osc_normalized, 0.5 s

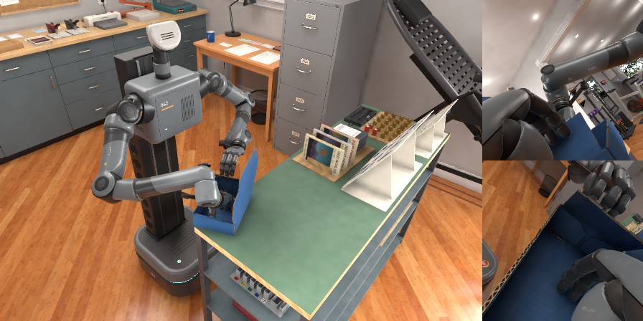R 503 -149 878, 1 1 -100, -31 95 1, 63, tips 17 6 123, 27 85 125, 6 85 124, -16 87 121. L 409 -15 942, 37 -68 -64, -31 56 -77, 44, tips 17 -16 123, 26 -76 125, 6 -78 124, -15 -78 121. Base. Camera 1149 -772 1786, -53 61 -59, 75 67 1

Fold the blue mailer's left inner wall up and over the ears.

[0.000, 0.000, 0.000, 0.000, 0.000, 0.000, -0.26, 0.000, 0.000, 0.000, 0.000, 0.000, 0.000, 0.000, 0.000, 0.000, 0.000, 0.000, 0.000, 0.014, -0.069, -0.049, 0.496, 0.286, -0.010, 0.04, 0.000, 0.000, 0.000, -0.001, -0.008, -0.004, 0.000, 0.000, 0.000, 0.000, 0.000, 0.000, 0.000, 0.000, 0.000]
